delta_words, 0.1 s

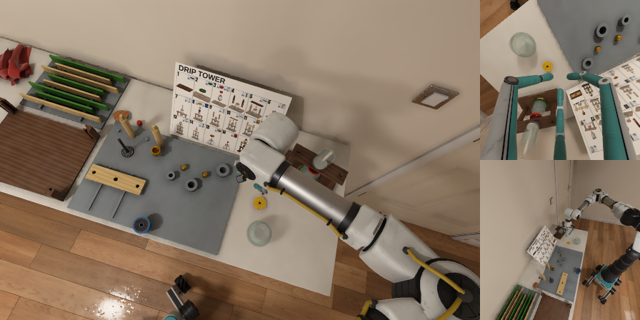R 123 764 251, 0 100 1, -25 -1 97, 33, tips 0 -23 199, 20 12 199, -20 12 199. Base. Camera 1001, 10 92 37, 99 -10 0

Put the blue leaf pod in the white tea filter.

R left 67 down 26 near 24 tipnear 1 ccw 8 open 1t500500500i500500500m500500500 B500500500
